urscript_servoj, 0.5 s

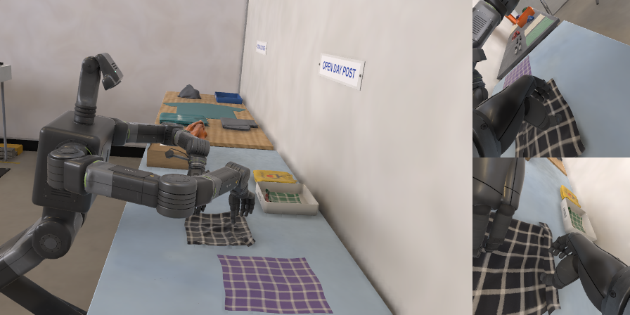R joints 97 28 -93 86 98 -47 -14, 556 -2 61, 3 5 -100, 37 93 5, 50, tips 15 15 124, 21 80 125, 4 80 125, -13 80 122, -28 82 110. L joints 88 42 -81 116 97 -58 -21, 396 31 68, 0 -4 -100, 1 100 -4, 44, tips 15 -17 124, 21 -77 125, 4 -77 125, -12 -77 122, -28 -79 109. Torso joints 202. Base. Camera 358 -1380 674, 12 95 -28, 99 -10 10
servoj([1.6916, 0.4886, -1.6214, 1.5027, 1.7064, -0.8253, -0.2433]) # right
rq_move(122) # right
set_thumb([0.015, 0.015, 0.124]) # right
set_index([0.021, 0.080, 0.125]) # right
set_middle([0.004, 0.080, 0.125]) # right
set_ring([-0.013, 0.080, 0.122]) # right
set_little([-0.028, 0.082, 0.110]) # right
servoj([1.5339, 0.7283, -1.4146, 2.0203, 1.6955, -1.0060, -0.3598]) # left
rq_move(138) # left
set_thumb([0.015, -0.017, 0.124]) # left
set_index([0.021, -0.077, 0.125]) # left
set_middle([0.004, -0.077, 0.125]) # left
set_ring([-0.012, -0.077, 0.122]) # left
set_little([-0.028, -0.079, 0.109]) # left
set_torso([0.202])
set_base([0.000, 0.000, 0.0000])

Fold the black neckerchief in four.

servoj([1.6176, 0.3924, -1.5743, 1.3880, 1.8186, -0.9446, -0.5627]) # right
rq_move(43) # right
set_thumb([0.015, 0.000, 0.124]) # right
set_index([0.021, 0.095, 0.125]) # right
set_middle([0.004, 0.095, 0.125]) # right
set_ring([-0.013, 0.095, 0.122]) # right
set_little([-0.028, 0.096, 0.107]) # right
servoj([1.4791, 0.6881, -1.4663, 1.9838, 1.6122, -0.9886, -0.3675]) # left
rq_move(135) # left
set_little([-0.028, -0.080, 0.109]) # left
set_base([0.000, 0.000, -0.0001])
